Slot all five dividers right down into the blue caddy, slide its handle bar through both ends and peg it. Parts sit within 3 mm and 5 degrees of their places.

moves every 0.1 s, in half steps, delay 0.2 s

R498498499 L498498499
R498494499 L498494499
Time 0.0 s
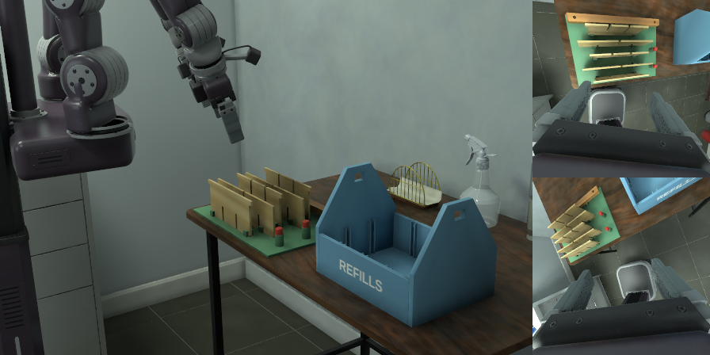C518 R479584604521590538533530410094e425478591 L461594711537592484529472408094e403487697

R498484499e500484500 L498484499e500484500
R498468499e503468499 L500468500e502470501
R500454500e500456500 L500454500e500456500
R498446499e493454501 L498446499e494452498
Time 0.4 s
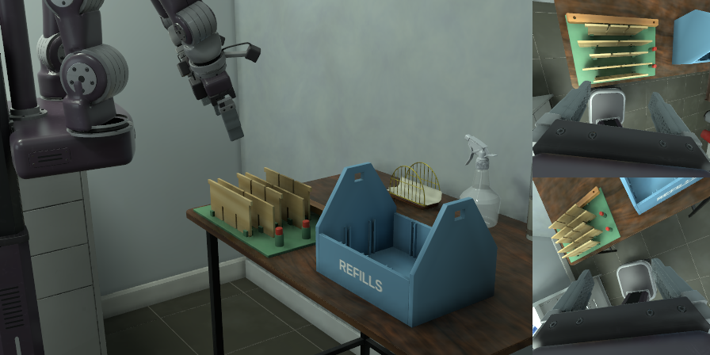C518 R479582604521590537533530410094e425477591 L460591711537592484529472408094e403486697

R498446499e493454501 L498446499e494452498
R498450499e496456500 L497450501e498454499
R497456501e500458500 L498456499e502456501
R497456501e500456500 L498456499e502456501
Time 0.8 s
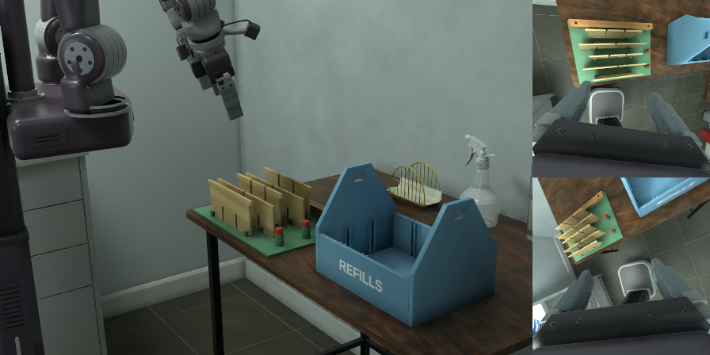C518 R479571604521590537533530410094e424467591 L461581711537592484529472408094e403476696

R500456500e503456499 L498456499e502456501
R500456500e503456499 L498456499e500456500
R498456499e503456499 L498456499e500458500
R498460499e504456500 L500460500e504460502
